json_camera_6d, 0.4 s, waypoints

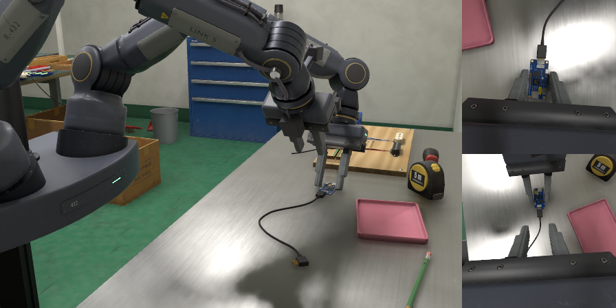R 142 -15 900, 31 61 73, 87 14 -48, 31. L 200 58 1024, -20 98 -8, -87 -14 48, 33. Camera 1179, -1 -95 -30
{"right": {"position": [0.142, -0.015, 0.900], "rotation": [0.390, -0.784, 0.484, 0.869, 0.139, -0.475], "gripper": 0.031}, "left": {"position": [0.200, 0.058, 1.024], "rotation": [-0.457, -0.161, -0.875, -0.867, -0.138, 0.478], "gripper": 0.033}}

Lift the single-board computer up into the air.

{"right": {"position": [0.142, -0.015, 0.900], "rotation": [0.390, -0.783, 0.484, 0.869, 0.139, -0.475], "gripper": 0.031}, "left": {"position": [0.201, 0.059, 1.023], "rotation": [-0.456, -0.162, -0.875, -0.868, -0.139, 0.477], "gripper": 0.000}}
